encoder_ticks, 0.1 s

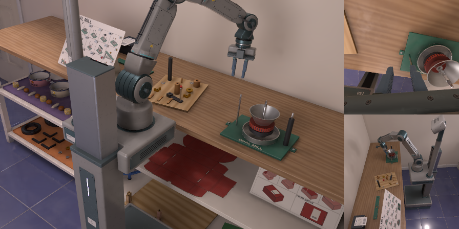R joints 2 27 -30 97 6 66 -49, 485 -222 224, -17 -6 -98, 28 -96 1, 32. Torso joints 592. Base. Camera -876 -844 929, 69 49 -53, 60 -80 4
2065,2352,1701,3156,2118,2800,1486,32,592,0,0,2048

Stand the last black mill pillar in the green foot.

2002,2338,1716,3179,2115,2796,1567,32,592,0,0,2048
